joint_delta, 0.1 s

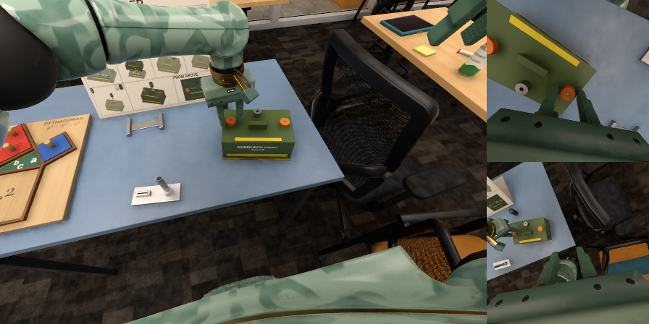R joints 157 75 -98 129 164 -136 -63, 364 -330 358, 33 -5 -94, -17 -99 -1, 34. L joints 113 -9 -114 60 139 -88 95, 543 -70 98, 0 0 -100, -11 99 0, 36. Torso joints 250. Base. Camera 172 -16 471, 53 -13 -84, -23 -97 0

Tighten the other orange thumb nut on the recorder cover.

L508497484502513512593500 B500500500
